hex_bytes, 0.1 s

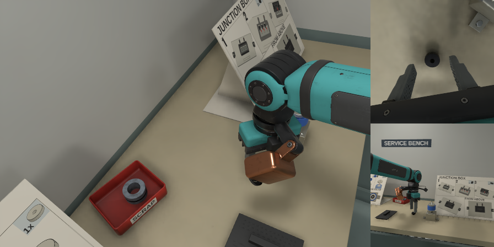R 121 525 380, 0 100 0, 97 0 23, 56. Camera 566, -8 71 70, 99 11 0

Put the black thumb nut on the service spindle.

8008038508008008007C8
